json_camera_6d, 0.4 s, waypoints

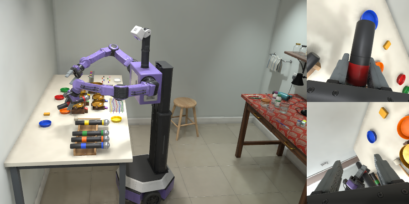R -660 -176 2233, -47 71 -52, 23 67 71, 68. L -616 31 2042, -53 71 47, -59 -70 40, 38. Base. Camera 1025, 6 -92 -39
{"right": {"position": [-0.660, -0.176, 2.233], "rotation": [-0.853, -0.207, 0.480, 0.235, 0.669, 0.705], "gripper": 0.068}, "left": {"position": [-0.616, 0.031, 2.042], "rotation": [-0.614, 0.068, -0.786, -0.589, -0.703, 0.399], "gripper": 0.038}, "base": [0.000, 0.000, 0.000]}

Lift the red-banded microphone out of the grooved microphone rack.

{"right": {"position": [-0.638, -0.171, 2.222], "rotation": [-0.853, -0.207, 0.479, 0.234, 0.669, 0.705], "gripper": 0.068}, "left": {"position": [-0.684, 0.004, 2.086], "rotation": [-0.414, 0.349, -0.841, -0.702, -0.711, 0.050], "gripper": 0.000}, "base": [0.000, 0.000, 0.000]}
